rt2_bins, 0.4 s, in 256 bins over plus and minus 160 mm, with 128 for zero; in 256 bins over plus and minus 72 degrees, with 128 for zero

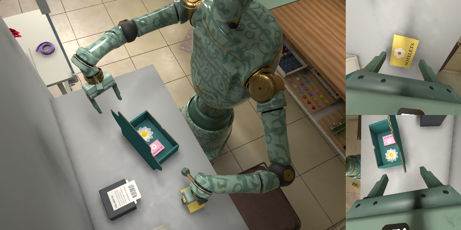R 586 -57 217, -10 43 -90, 98 19 -2, 86. L 448 410 51, 0 1 -100, -99 12 0, 89. Base. Camera 688 478 1117, -30 -36 -88, -85 51 8

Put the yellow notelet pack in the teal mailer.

0 128 128 128 128 128 128 55 129 127 101 128 128 128 49 128 128 128
